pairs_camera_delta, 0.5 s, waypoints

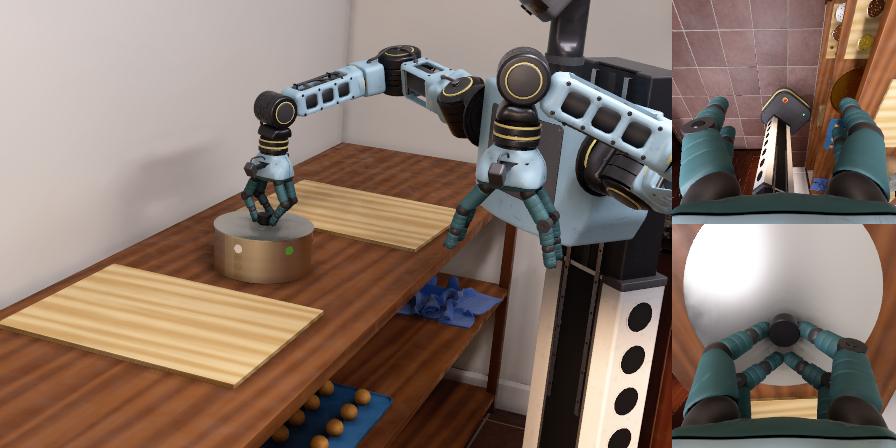R -136 -18 2155, -7 95 30, -87 -21 45, 25, tips 19 -20 130, 19 21 131, -19 7 127, -19 -8 127. L 218 27 1368, -6 95 31, -91 -18 37, 112, tips 19 66 131, 19 -66 131, -19 -66 131, -19 66 131. Base. Camera 1536, 6 -95 -30

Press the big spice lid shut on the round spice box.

R: position x=+1 y=+12 z=+3 rotation rx=-0.1 ry=+0.1 rz=-0.3 grip=-15 thumb thumb_x=+0 thumb_y=+14 thumb_z=-5 index index_x=+0 index_y=-22 index_z=-8 middle middle_x=+0 middle_y=-8 middle_z=-4 ring ring_x=+0 ring_y=+8 ring_z=-3 | L: position x=-1 y=+0 z=+0 rotation rx=-0.1 ry=+0.0 rz=-0.1 | base forward=+0 left=+0 turn_left=+0.0
